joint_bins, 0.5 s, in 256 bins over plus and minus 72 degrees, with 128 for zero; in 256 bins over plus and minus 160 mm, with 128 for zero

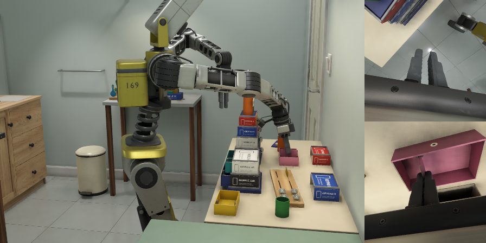R joints 81 -6 -115 45 86 -63 -103, 572 6 55, 24 -8 -97, 34 94 0, 1. L joints 123 53 -125 129 100 -72 -10, 340 199 221, 1 0 -100, -98 -20 -1, 11. Torso joints 465. Base. Camera -120 -1643 577, 14 97 -22, 99 -15 -2

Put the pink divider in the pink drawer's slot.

125 127 128 125 127 129 127 0 128 128 128 128 128 128 128 27 128 128 128 128
